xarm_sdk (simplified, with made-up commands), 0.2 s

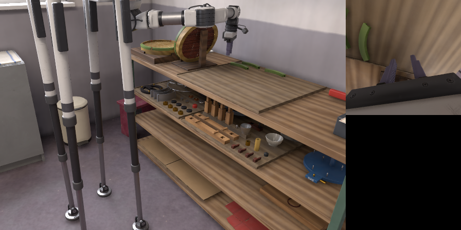R 800 -153 949, 0 1 -100, -88 -48 0, 36. Base. Camera -498 -1286 1365, 55 71 -44, 79 -61 2
arm.set_servo_cartesian([799.9, -152.7, 948.7, -179.7, 0.3, -61.5])
arm.set_gripper_position(274)
base.move(0.0, 0.0, 0.0)

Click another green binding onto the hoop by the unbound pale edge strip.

arm.set_servo_cartesian([799.5, -152.1, 949.2, -179.7, 0.3, -61.5])
base.move(10.5, -21.1, 0.0)
